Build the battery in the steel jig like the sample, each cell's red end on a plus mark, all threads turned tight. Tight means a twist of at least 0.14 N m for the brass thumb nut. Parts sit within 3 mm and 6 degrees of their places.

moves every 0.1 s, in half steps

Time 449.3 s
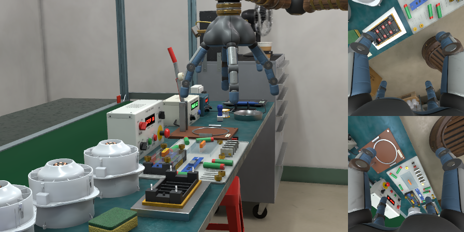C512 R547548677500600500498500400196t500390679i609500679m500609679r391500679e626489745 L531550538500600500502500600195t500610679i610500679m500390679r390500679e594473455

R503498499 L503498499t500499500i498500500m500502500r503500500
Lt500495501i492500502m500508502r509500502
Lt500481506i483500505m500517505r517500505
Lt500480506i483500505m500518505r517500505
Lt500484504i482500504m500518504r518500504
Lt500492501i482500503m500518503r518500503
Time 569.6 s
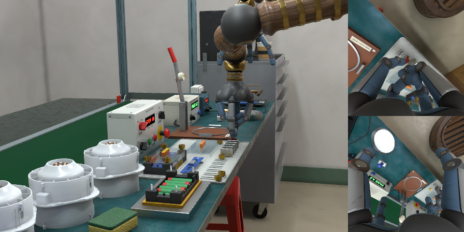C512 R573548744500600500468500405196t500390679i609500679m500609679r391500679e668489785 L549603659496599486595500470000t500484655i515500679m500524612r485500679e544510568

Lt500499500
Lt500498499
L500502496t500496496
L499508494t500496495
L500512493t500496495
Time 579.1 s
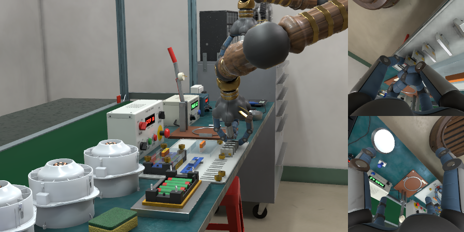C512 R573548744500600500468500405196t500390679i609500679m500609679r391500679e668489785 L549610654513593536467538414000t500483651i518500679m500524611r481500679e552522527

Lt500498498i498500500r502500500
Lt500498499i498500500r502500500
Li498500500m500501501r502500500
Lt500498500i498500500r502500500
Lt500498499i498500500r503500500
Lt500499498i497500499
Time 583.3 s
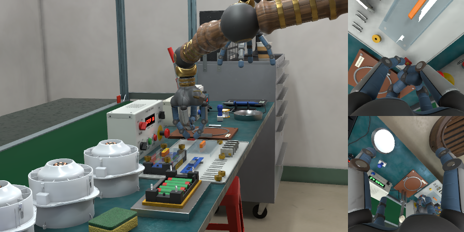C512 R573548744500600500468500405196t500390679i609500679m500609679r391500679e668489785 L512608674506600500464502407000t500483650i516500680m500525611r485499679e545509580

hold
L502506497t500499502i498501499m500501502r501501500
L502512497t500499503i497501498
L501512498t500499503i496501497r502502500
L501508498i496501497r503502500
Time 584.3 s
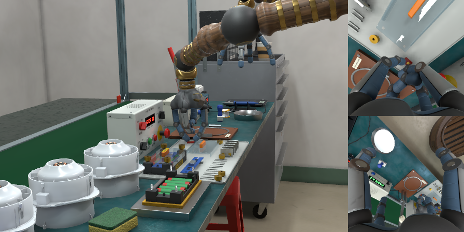C512 R573548744500600500468500405196t500390679i609500679m500609679r391500679e668489785 L512610674506600500464502407000t500484653i516501679m500524611r485501680e545511580

hold
Lr493501501
Lt500498499i507501500r493501500
Li507500500r494500500
Lt500498500i505500499r496499499
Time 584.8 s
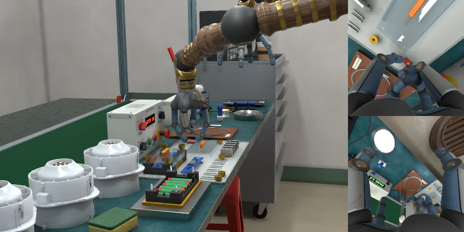C512 R573548744500600500468500405196t500390679i609500679m500609679r391500679e668489785 L512611674506600500464502407000t500484654i526501679m500524611r475501681e545511580

Li503499500r498499499
Lt500499500i501499500
Lt500499500
Lt500498499r499500499
Lt500496495
hold
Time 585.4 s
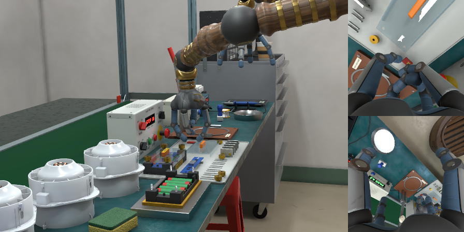C512 R573548744500600500468500405196t500390679i609500679m500609679r391500679e668489785 L512611674506600500464502407000t500486657i527500679m500524611r474501679e545511580

L501496498
L501484498t500497496
L501474498e499484502
L502470497501510506500t500498498
L505472496504524512500
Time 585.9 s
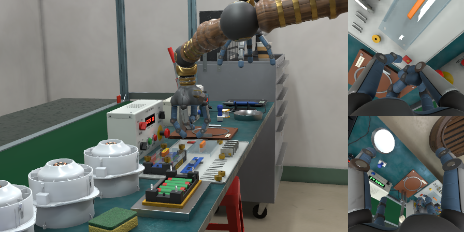C512 R573548744500600500468500405196t500390679i609500679m500609679r391500679e668489785 L512606674504600500461502408000t500484653i527500679m500524611r473501679e544507579

L506478494508542521500t500498499
L509482494507560530500t500498499e491472461
L511484493504568535500t500498500e491466469
L515486491500566538500e493464470
L516492489497566538500t500499500e495468478
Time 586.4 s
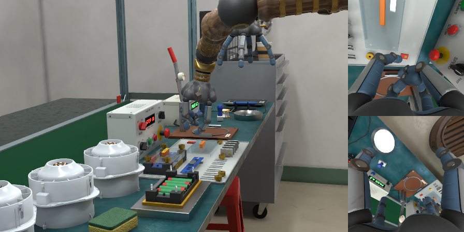C512 R573548744500600500468500405196t500390679i609500679m500609679r391500679e668489785 L513602673480598508423490437000t500484655i527500679m500524611r473501679e542498568

L516496489492564540500t500499500e497468486
L518502490488562542500t500498499e498472499
L516508489484560544500t500496495e500478512
L510512492480558547500
L506516494477554544500
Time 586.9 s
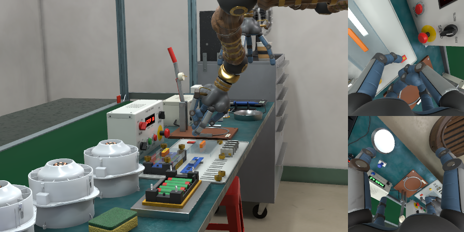C512 R573548744500600500468500405196t500390679i609500679m500609679r391500679e668489785 L516603671448583519415447500000t500485655i527500679m500524611r473501679e541490568

L502518497480542535500
L498518499486528526500
L498512499493514515500
L498506499
Lt500498499
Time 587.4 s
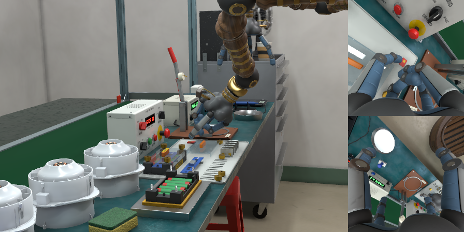C512 R573548744500600500468500405196t500390679i609500679m500609679r391500679e668489785 L515606671437574524431432526000t500484653i527500679m500524611r473501679e542490574

hold
hold
Lt500499500i495500500r505499500
hold
Lt500499500
Lt500498499r502500500
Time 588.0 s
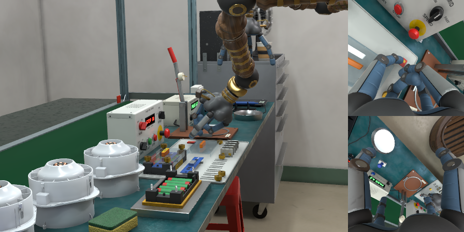C512 R573548744500600500468500405196t500390679i609500679m500609679r391500679e668489785 L515606671437574524431432525000t500486657i523500679m500524612r478500679e542491574

Lt500496495
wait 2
Lt500497496
hold
Lt500498498
hold
Lt500498499
L501500498t500498498m500501501
